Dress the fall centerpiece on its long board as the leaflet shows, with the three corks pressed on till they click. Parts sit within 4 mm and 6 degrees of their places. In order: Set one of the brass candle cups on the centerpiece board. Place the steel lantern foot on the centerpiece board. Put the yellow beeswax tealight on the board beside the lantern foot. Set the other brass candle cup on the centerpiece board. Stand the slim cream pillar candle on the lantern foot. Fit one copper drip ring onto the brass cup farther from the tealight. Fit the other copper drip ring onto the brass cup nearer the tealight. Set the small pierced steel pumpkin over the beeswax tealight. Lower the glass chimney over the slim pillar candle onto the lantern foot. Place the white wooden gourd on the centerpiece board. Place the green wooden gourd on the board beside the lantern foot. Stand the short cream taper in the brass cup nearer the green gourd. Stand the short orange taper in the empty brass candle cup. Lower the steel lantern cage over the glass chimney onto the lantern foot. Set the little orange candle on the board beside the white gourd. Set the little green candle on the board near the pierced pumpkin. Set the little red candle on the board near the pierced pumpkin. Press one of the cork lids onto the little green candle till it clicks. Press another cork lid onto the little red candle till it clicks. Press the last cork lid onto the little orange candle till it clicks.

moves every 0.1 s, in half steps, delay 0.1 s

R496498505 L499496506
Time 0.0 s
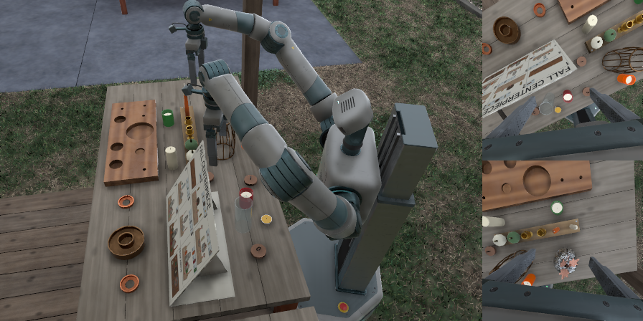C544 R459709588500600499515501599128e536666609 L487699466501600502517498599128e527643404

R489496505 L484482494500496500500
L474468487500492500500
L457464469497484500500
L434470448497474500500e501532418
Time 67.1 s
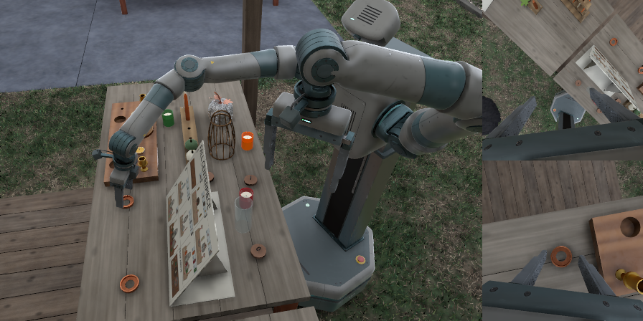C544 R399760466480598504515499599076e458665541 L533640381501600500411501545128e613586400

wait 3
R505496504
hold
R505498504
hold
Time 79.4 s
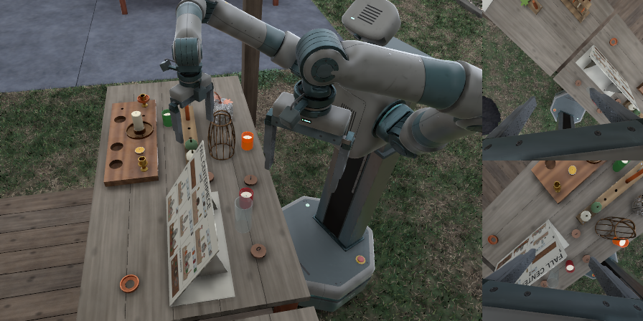C544 R467690477501600499561500579128e467618574 L533640381501600500411501545128e613586400

R499494506
R499492506
hold
R496494505
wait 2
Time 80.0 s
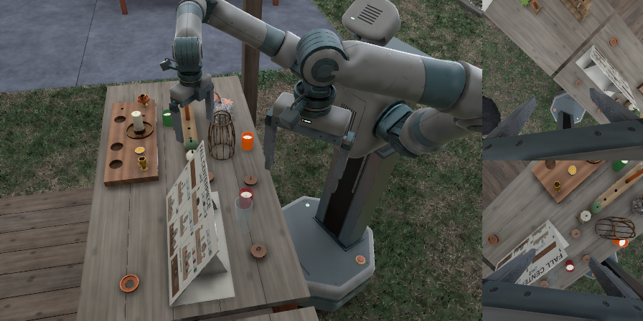C544 R468689477501600499561500579128e467618574 L533640381501600500411501545128e613586400

B500500497
B500500490
B500500479
B500500467
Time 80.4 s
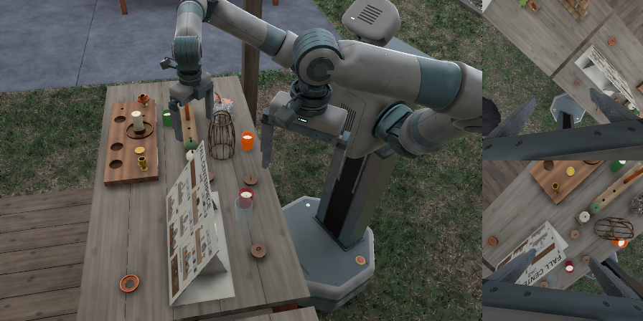C544 R467689480501600499563500578128e467618575 L531640382500600500411500547128e611586400

B500500456
B500501446
B499501438
B499500431
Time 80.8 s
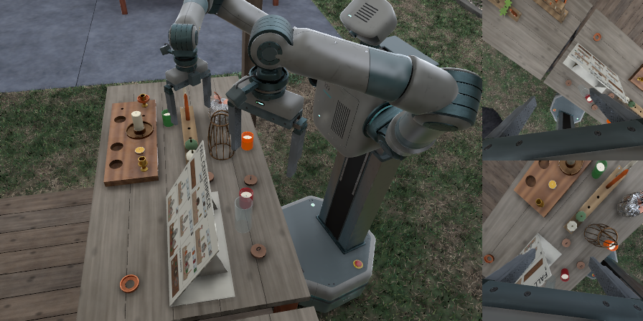C544 R462689501501600499573500568128e474618593 L511640395500600500419500559128e594586401

B500500426
B500501423
B500501421
B500500421
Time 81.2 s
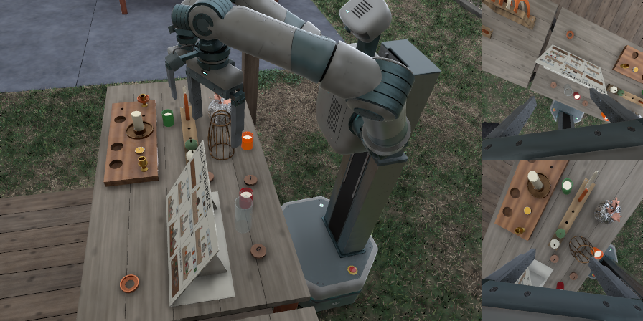C544 R460689534501600499586500550128e491619620 L485640420500600500434500575128e566586408

B500500422
B499501426
B499501431
B500500439
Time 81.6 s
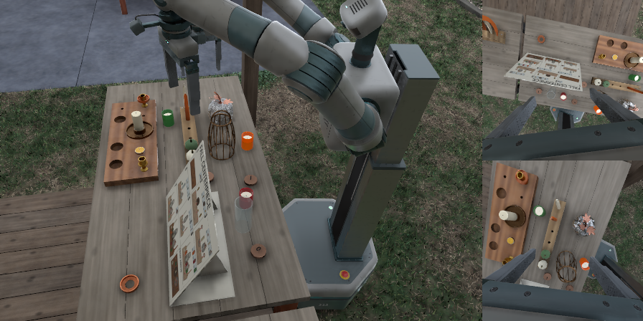C544 R466689568500600498596500530128e515620644 L464640452500600500453500588128e538587422

B500500447
B500500456
B500500466
B500500478
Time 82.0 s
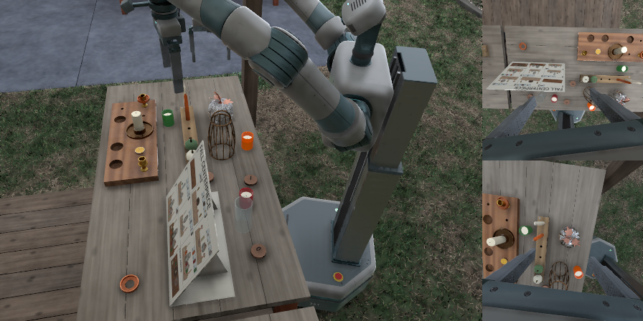C544 R474689589500600498599500515128e534620657 L455639474500600500467500594128e521587436

B500500490
L489494498
hold
hold
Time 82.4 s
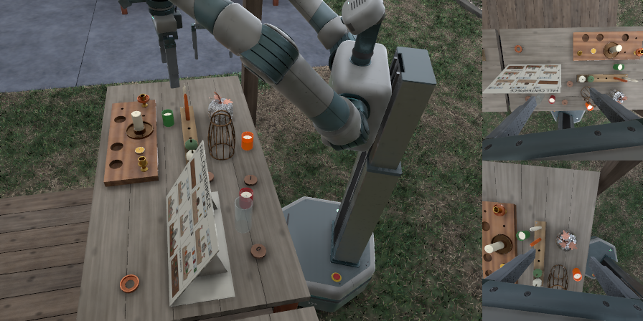C544 R475689593500600499599500512128e539620659 L453640478500600500469500595128e516588440

hold
hold
hold
hold
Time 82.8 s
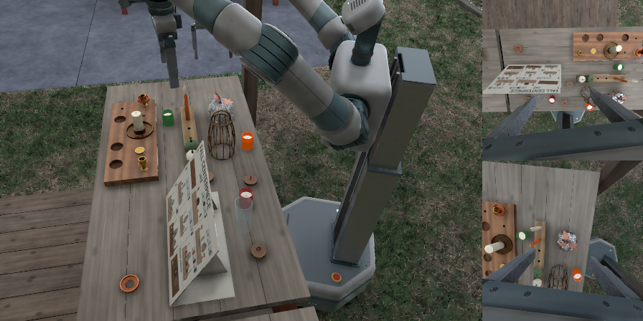C544 R475689593500600499599500512128e539620659 L453640479500600500469500595128e516588440

R510516500 L490500482500498500500e502552396
R520536498 L481504455500496500500e499562381
R523566498502502499500 L464510418500492500500e500572368
R519588496 L452514390500488500495e507572368
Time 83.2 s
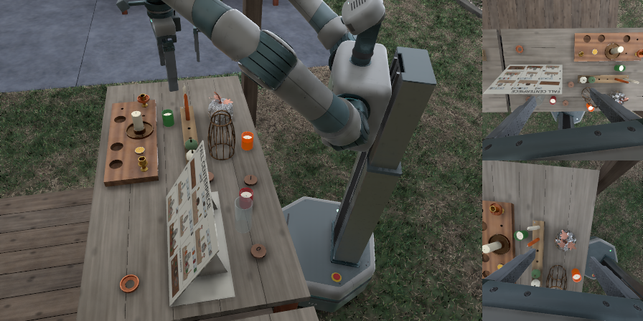C544 R478693592500600499599500512128e539621660 L452640474500600500468500595128e515590437

R513604498 L447524376500486500500e510574368
R510610500 L446534371499486498481e510578371
R504604502500500500500 L449544375499486498500e509582374
R502598503 L451552378497488500487e508586379
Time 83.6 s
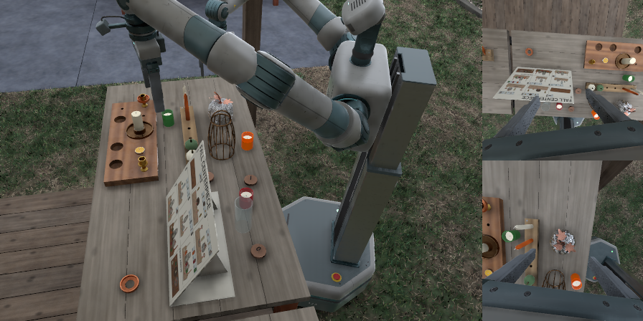C544 R481710591500600500599500511128e538627663 L444645453500600501461499592109e514596428

R501582504 L452562382498488501500
R498564504 L454570386498488501488e503606383
R496544505 L456578392498488501500e501610387
R495526506 L458586398498488501492e501608397
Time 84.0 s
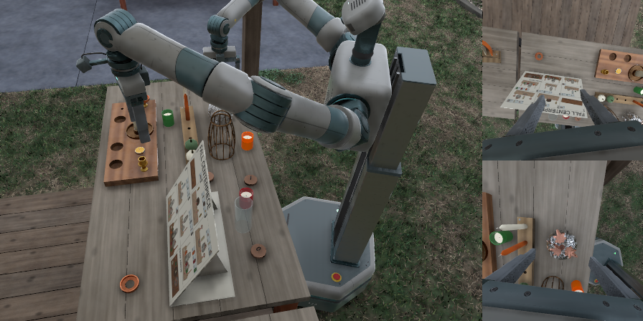C544 R482724591500600500599500512128e535634663 L437657433501600501455499589084e513604418

R495512506 L459594404498490501500e500612402
L461598410498490501500e499618408
L465604415498492501500
L466610421500492500500
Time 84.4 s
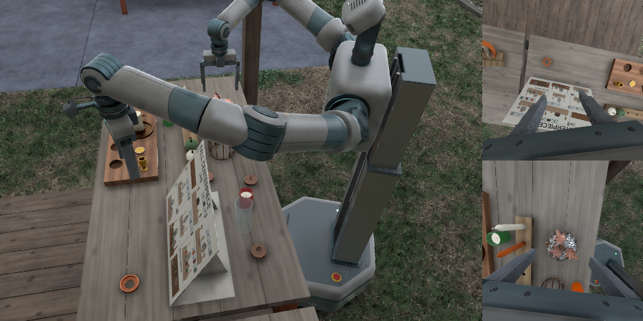C544 R482726591500600500599500512128e535636664 L431673416500600501449500586076e511616410

L468616427500492500500e498620431
L468618434500492500500
L471622442
L474626450500496500500
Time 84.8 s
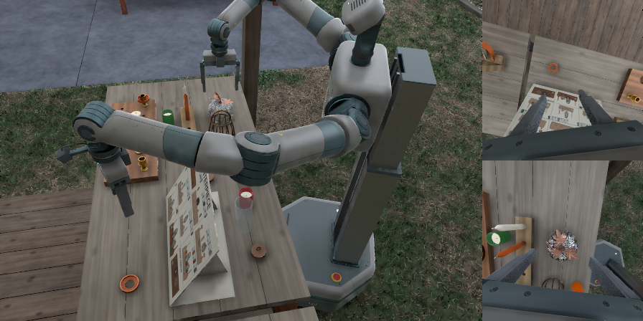C544 R481727591500600500599500512128e535636664 L426694402501600501445500584076e509628403

L477630457500496500500e495616462
L481634462500496500500e490618468
L482636471500496500500
L486638476500496500500
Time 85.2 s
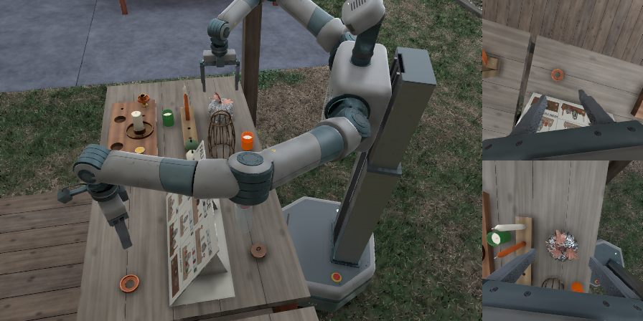C544 R481726591500600500599500512128e535636664 L423716393501600500443500582076e507640400

R496500505 L490638485
L492638489503498500500
L495632496
L497622500
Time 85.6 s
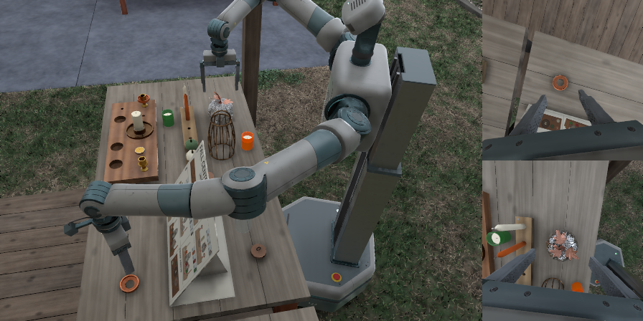C544 R482727591500600500599500512128e535636664 L421740389501600501442500581076e504652399

L499602506500500500500
L500580507
L501554512
L502532513
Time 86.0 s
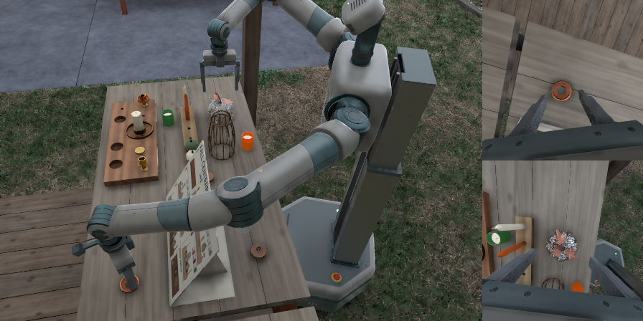C544 R481727591500600500599500512128e535636664 L421758387501600501441500581076e502661399

hold
hold
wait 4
R492502506 L504498512
R490502507 L506500513
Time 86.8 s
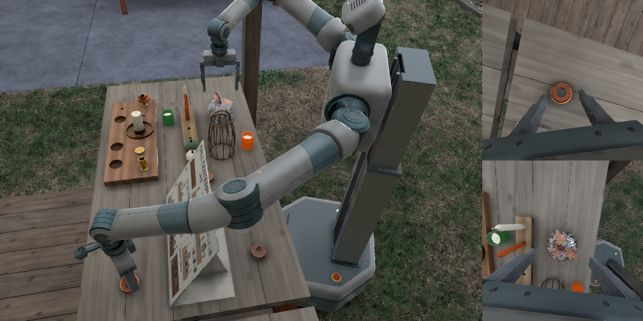C544 R482727591500600500599500512128e535636664 L421761387500600500441500581076e502663400

hold
R493502505
hold
R496500505
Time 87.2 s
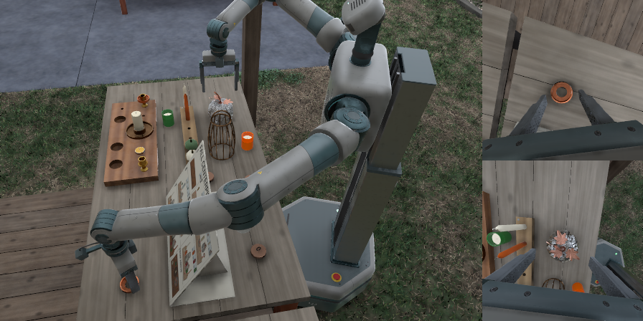C544 R481727591500600500599500512128e534636663 L421761387500600500441500581076e503663399

L502496513
hold
L500504510
L499518506
L498524504
L500522507
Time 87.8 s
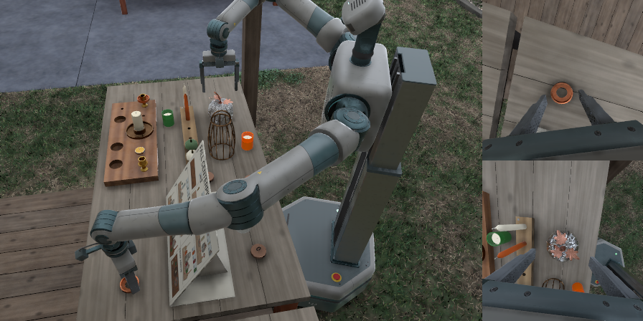C544 R481727591500600500599500512128e534636663 L421762387501600501441500581076e502664400

L501514512
hold
hold
L504496512
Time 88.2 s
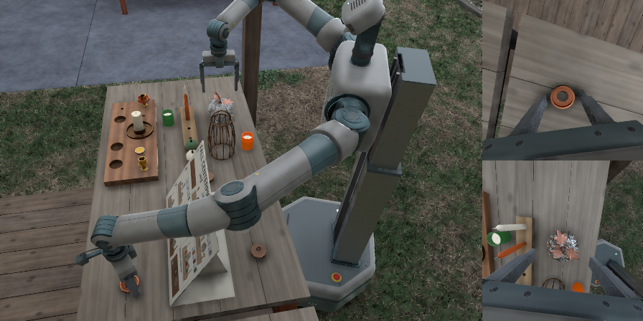C544 R481727591500600500599500512128e534636663 L420766386501600501441500581076e501666401

L504496512502500499460
L504496512502500499460
L504496512502500499460
L504496512502500499490
